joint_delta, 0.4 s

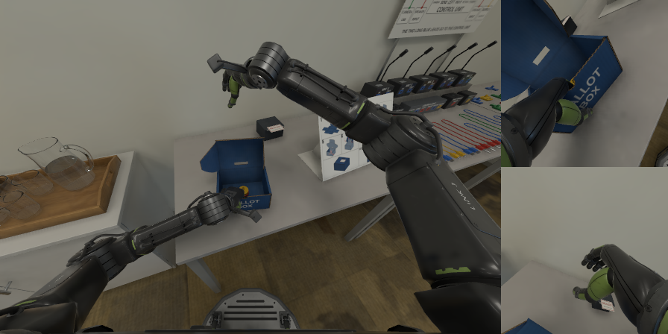R joints 91 15 -71 81 48 -59 58, 634 70 345, 33 35 -88, 88 23 42, 50, tips 15 15 124, 21 79 125, 4 79 125, -12 80 122, -28 82 109. L joints 35 29 -62 121 13 -84 54, 420 47 16, 6 -1 -100, -97 25 -6, 0, tips 18 -40 124, 21 -53 124, 4 -47 123, -11 -44 119, -27 -48 108. Torso joints 361. Base. Head 0 46. Camera 100 1 571, 69 0 -72, 0 -100 0

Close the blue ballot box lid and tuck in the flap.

R456438620422564278463501t500500500i500500500m500499500r500500500l500500500 L493501493487498511498500t503460476i498520490m501507496r500500500l500500500 B500500500 E499500
